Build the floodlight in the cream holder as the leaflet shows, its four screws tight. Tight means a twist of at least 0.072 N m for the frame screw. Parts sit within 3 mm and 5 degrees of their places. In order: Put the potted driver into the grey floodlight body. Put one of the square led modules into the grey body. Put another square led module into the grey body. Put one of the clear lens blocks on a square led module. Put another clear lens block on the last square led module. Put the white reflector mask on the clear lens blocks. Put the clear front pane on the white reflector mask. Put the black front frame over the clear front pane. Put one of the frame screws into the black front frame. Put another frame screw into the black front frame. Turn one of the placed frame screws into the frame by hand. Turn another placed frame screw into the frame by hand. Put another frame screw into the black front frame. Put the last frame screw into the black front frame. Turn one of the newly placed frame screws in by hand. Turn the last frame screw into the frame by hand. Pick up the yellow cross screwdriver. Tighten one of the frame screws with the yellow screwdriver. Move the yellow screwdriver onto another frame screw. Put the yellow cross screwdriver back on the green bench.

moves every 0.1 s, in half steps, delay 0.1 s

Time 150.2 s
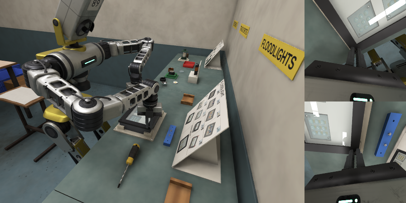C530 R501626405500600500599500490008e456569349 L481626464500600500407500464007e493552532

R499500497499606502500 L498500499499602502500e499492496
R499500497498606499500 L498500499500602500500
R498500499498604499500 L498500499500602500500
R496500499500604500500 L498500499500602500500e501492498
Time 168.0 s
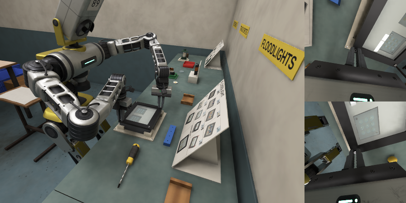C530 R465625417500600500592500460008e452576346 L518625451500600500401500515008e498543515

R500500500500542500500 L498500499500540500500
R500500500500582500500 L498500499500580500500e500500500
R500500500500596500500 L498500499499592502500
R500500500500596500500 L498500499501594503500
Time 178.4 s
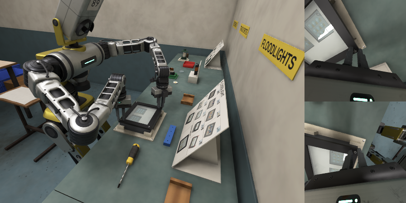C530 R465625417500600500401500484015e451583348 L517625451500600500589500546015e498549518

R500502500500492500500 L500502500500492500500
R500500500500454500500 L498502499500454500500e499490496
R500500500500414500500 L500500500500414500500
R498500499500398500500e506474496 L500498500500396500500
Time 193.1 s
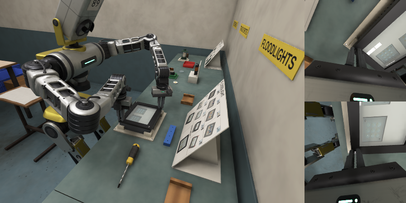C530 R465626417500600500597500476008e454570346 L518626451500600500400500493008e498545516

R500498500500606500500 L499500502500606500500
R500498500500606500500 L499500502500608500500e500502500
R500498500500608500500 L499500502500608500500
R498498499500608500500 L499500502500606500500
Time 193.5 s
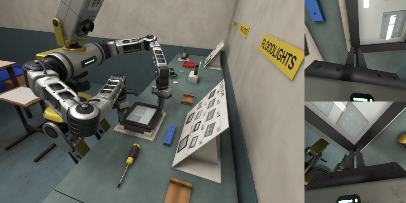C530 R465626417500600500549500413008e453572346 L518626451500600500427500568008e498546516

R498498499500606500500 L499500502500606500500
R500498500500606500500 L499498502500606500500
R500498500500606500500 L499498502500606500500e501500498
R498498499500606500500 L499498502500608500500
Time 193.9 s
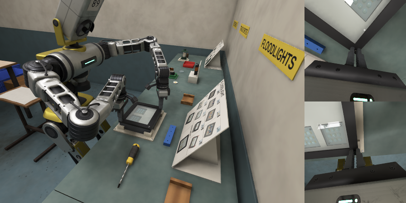C530 R465626417500600500469500405008e452577346 L518626451500600499499501600008e498548517

R498498499500606500500e497512503 L499498502501608498500
R498498499499606502500 L499498502501606498500
R498498499499606502500 L499498502502606501500
R498498499500582500500 L499498502502582501500
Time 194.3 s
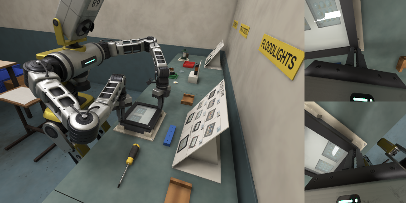C530 R465626417500600500410500457008e451580347 L518626451500600499573500569008e498549518

R498498499500540500500 L500498500500540500500
hold
hold
R498498499499498502510 L499498502500500500510
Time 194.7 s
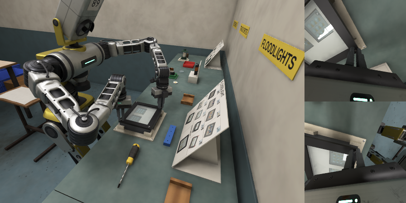C530 R465626417500600500401500484008e450583347 L518626451500600500589500546008e498550518

R498498499500498500507 L499498502500500500507
hold
hold
R502500501499492502500 L501500498500492500500
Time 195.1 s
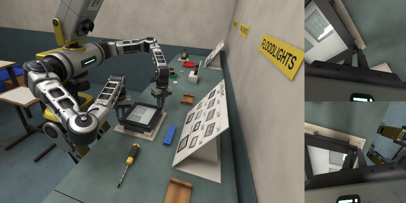C530 R464626417500600500401501483015e450582347 L517626452500600500589500546015e498549518

R500500500499454502500 L501500498500454500500e501490492
R499500502500414500500 L500500500500412500500
R499500502500396500500 L498500499500396500500
R500500500500394500500 L500500500500394500500
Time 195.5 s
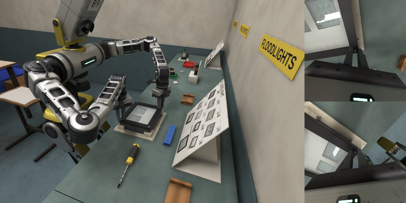C530 R465626418500600500418500442015e451581347 L517626451500600500560500580015e498548517

R500500500500394500500e506474496 L500500500500392500500
R500500500500392500500 L500500500500392500500
R500500500500392500500 L500500500500392500500
R500500500500394500500 L500500500500392500500e499488496
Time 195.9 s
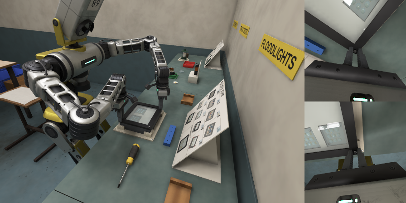C530 R465626418500600500487500401015e452576347 L517626451500600500482500598015e498547517

R500500500500394500500 L500500500500392500500
R500500500502392501500 L500500500500392500500
R500500500502392501500 L500500500500392500500
R500500500500394500500 L500500500500392500500
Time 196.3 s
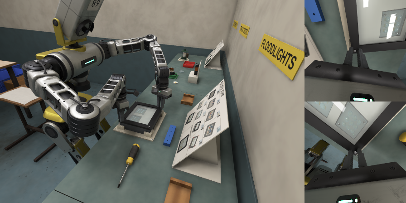C530 R465626418500600500563500423015e453572346 L518626451500600500415500553015e498546516

R500500500500394500500 L500500500500394500500e499490496
R500498500500392500500 L500500500500394500500
R500500500500392500500 L500498500500392500500
R500500500500394500500 L500500500500392500500
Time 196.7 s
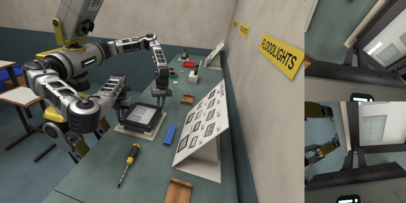C530 R465626418500600500600500504015e454568346 L518626451500600500406500465015e498544516

R500500500500394500500 L500500500500392500500e499490496
R500500500500394500500 L500500500500392500500
R500500500500392500500 L500500500500392500500
R500500500500392500500e502480501 L500500500502392501500e498488493
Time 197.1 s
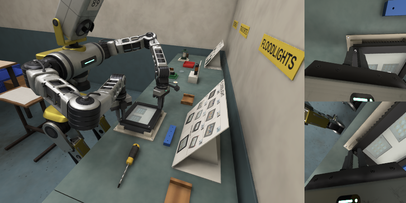C530 R465626417500600500573500568015e454566346 L518626451500600500453500412015e498543515

R500500500500394500500 L500500500502394501500
R500498500500394500500 L500500500501394498500
R500500500499392502500 L500500500500392500500
R500500500500392500500 L500498500500392500500e498484493
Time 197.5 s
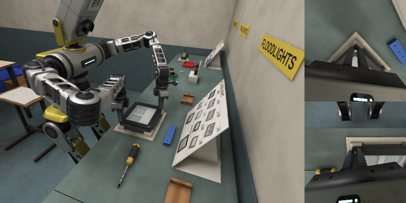C530 R464626417500600500500500600015e455563346 L517626451500600500533500406015e498540514

R500500500500394500500 L500500500500392500500
R500500500500394500500 L498500499500392500500
R500500500500394500500 L500500500500392500500
R500500500500400500500 L500500500500400500500
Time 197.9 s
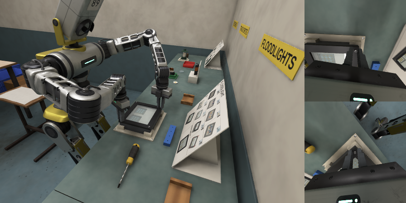C530 R465626418500600500427500568015e455560347 L517626451500600500592500461015e497538512

R500500500500438500500 L500500500500438500500
R500500500500478500500
hold
hold
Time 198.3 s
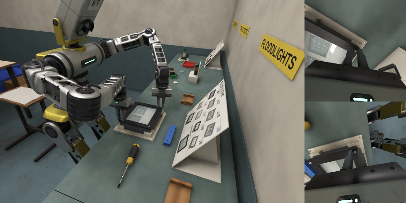C530 R464626418500600500406500535015e455559347 L517626451500600500600500497015e497536512

R500500500500502500485 L500500500500500500485
hold
hold
hold
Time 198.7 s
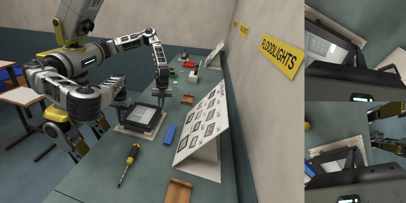C530 R465626417500600500407500536008e455559347 L518626451500600500600500497008e497536512

R500500500500508500500 L498500499500508500500
R500500500500546500500 L498500499500546500500e501502498
R500500500500586500500 L498500499500586500500
R500500500500604500500 L498500499500606500500
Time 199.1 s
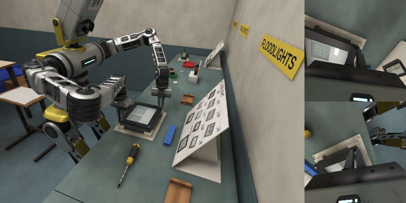C530 R465626417500600500418500558008e455560347 L518626451500600500596500474008e497536512

R500500500500606500500e499506497 L497500501502610501500
R500500500500606500500 L497500501502608501500
R500500500500608500500 L497500501499608502500
R500500500500608500500 L497500501499608502500e501506503
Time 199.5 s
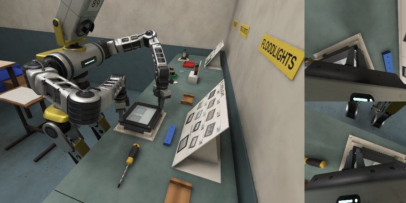C530 R465626417500600500486500599008e455562347 L518626451501600500546500411008e498540513

R500500500500606500500 L497500501500610500500
R500500500500606500500 L497500501500610500500
R500500500500608500500 L497500501502608501500
R500500500500608500500 L497500501502608501500
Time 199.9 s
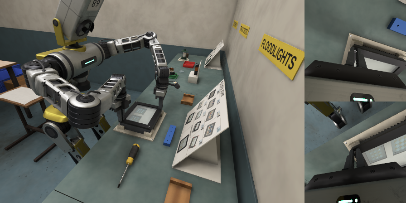C530 R465626418500600500563500578008e455565346 L518626451501600500466500406008e498541514

R500500500500608500500 L497500501499610502500
R500500500500608500500 L497500501499610502500e501508504
R500500500500606500500 L497500501502608501500
R498500499500606500500e498506499 L497500501502608501500
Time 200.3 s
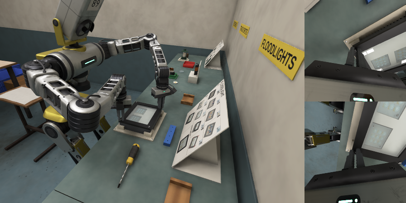C530 R465626418500600500600500507008e454568346 L518626451500600500408500461008e498544515

R498500499500608500500 L499500502500608500500
R498498499500608500500 L499500502499608502500
R498498499500606500500 L499500502502608501500e500500500
R498498499499606502500 L499500502500608500500
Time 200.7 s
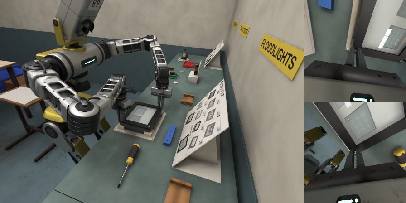C530 R465626418500600500573500431008e453571346 L518626451500600500409500541008e498546516

R498498499499608502500 L499500502500608500500
R498498499499608502500 L499500502500608500500
R498498499500608500500 L499500502502608501500
R498498499498606499500 L499498502502608501500e500500500
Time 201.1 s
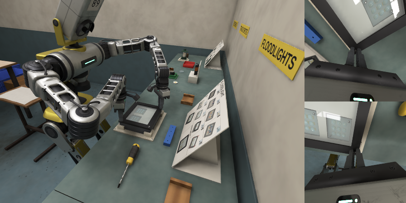C530 R465626418500600500499500400008e452574346 L518626451500600500469500595008e498547517

R498498499500606500500 L499498502500608500500
R498498499500608500500 L499498502500608500500
R498498499499608502500 L500498500500608500500
R498498499499606502500 L500498500500606500500e500500500
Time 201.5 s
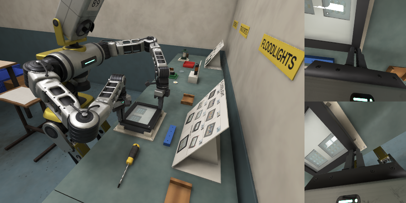C530 R465626417501600500426501433008e451579347 L518626451500600500549500587008e498548517

R498498499500600500500 L500498500500600500500
R498498499500562500500e499504502 L500498500500562500500
L500498500500522500500
hold
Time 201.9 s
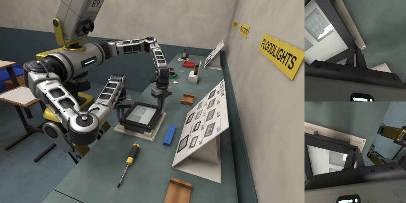C530 R465626417500600500401500484008e451582347 L518626451500600500589500546008e498549517

hold
R498498499500500500500
hold
hold
L498496499
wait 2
R500498500499500502512 L498496499500500500512
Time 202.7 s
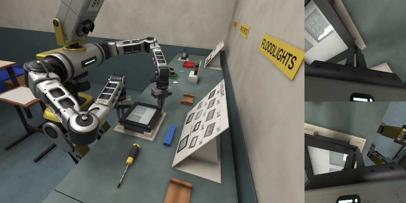C530 R465626417501600500401501484008e451582347 L518626451500600500589500546008e498549517

hold
hold
hold
hold
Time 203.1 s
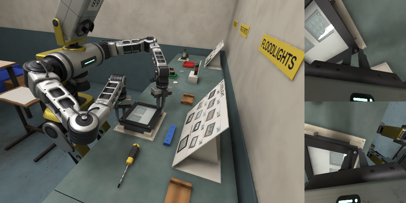C530 R465626417500600500401500485020e451582347 L517625451500600500589500545020e498549517

hold
hold
L500502500
hold
L500502500
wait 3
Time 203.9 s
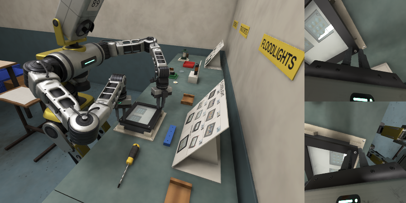C530 R465626417500600500401500484020e451582347 L517626451500600500589500546020e498549517

R498494499 L500492500
R498486499500498500500 L500482500500498500500
R501478496501494498500 L498472499498494499500
R504474493503488499526 L497466497497490501530
R506480487503480499500 L493464496496480505500
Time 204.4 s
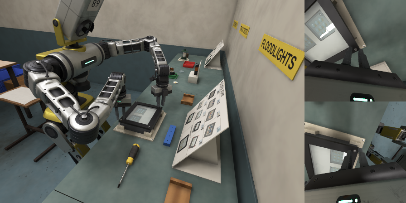C530 R465622417501600501402501481020e451579346 L517621451500600499588501548020e498547519

R508488482503474497500 L491466495493472508500
R509496480506470496500 L489470494491470508500
R509500480506466496500 L488472492491468508500
R509502478505464497500 L489472490491466508500
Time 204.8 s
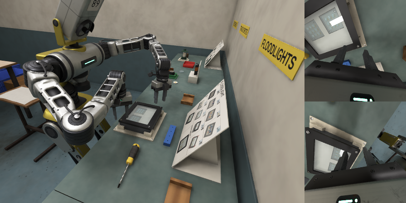C530 R466620414502600504407503464046e448578343 L515615450496600494578507563050e497545521

R509502478505464497500 L490472493491466510500e494488513
R509504478506466496500 L490472493491466510500e493488515
R507504477506466496500 L488474492491468508500e493492515
R507502477506466496500 L488474492491468508500e493494515
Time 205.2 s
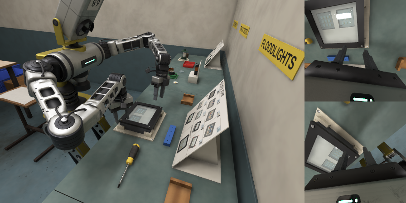C530 R468620409503600508420508441046e442577337 L513608448492599485558517580050e495543524

R509502480506466496500 L490472493493466510500e491490514
R509502478506466494500 L490472493492466512500
R510502476504466493500 L490472493494468513500
R509502478504466493500 L488472492493470515500
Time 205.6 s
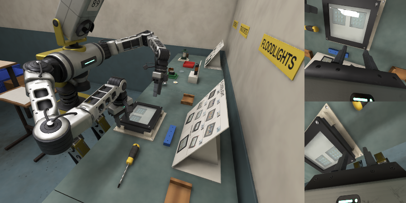C530 R470621404504599514439514422046e436576332 L510603446489597477534525591050e494541527

R509502480505466491500 L488472492495468515500
R509502480505466491500 L488472492495468515500
R507502477503466490500 L488472492494470517500
R507502477503466490500 L490472493494470517500
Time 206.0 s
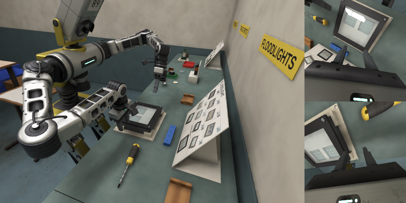C530 R472621399506598519462520410046e430575328 L508596445485594470508532595050e492540529

R509502478504464493500 L490472493493468515500
R509502478504464493500 L488472492493468515500
R509502480505468491500 L490474493495472515500
R504502487502482494500 L495484496497484510500
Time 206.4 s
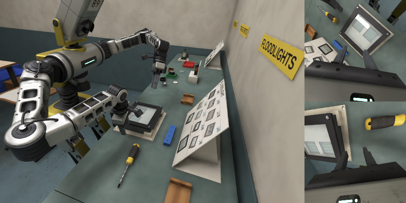C530 R474622394506597524489524404046e425574325 L505590443483590461481536591050e491539532

R501500496 Le497492501
L500500500
L500500500500500500500
R501500498501498498500 L498500499499498502500
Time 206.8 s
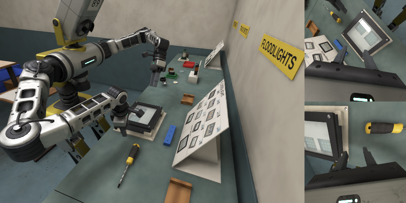C530 R475622392507597525498525403046e424574324 L505588442482589458473536589050e490538533

R505500491502484494500 L495488496499486508500
R508502482503472490500 L492476493497476516500
R509502478504468489500 L488472492496472520500
R509502478504468489500 L487472494497472522500
